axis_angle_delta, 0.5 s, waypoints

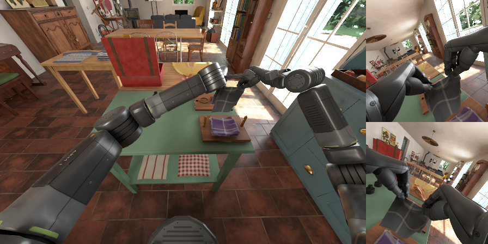R 637 -267 247, 40 37 -84, 87 13 47, 0, tips 15 38 125, 20 51 126, 4 49 126, -13 47 122, -28 49 109. L 636 -188 248, 39 -36 -84, -87 14 -47, 0, tips 15 -39 126, 20 -53 126, 3 -51 127, -13 -46 122, -28 -49 109. Base. Head 0 40. Camera 124 -2 529, 70 0 -71, 0 -100 0

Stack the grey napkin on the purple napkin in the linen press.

right position: -0.3 0.3 -10.1; rotation: -0.41 0.31 0.86 1.5; thumb: 0.3 1.9 -0.7; index: 0.0 -1.3 -0.4; middle: 0.1 -0.6 -0.4; little: 0.0 0.1 0.0
left position: -0.3 0.4 -10.1; rotation: 0.42 0.88 0.22 0.3; thumb: 0.2 -2.7 -1.0; index: 0.0 1.4 -0.5; middle: 0.2 0.8 -0.4; ring: 0.0 0.0 0.0; little: 0.0 0.0 0.0
base: 0.0 0.0 0.0
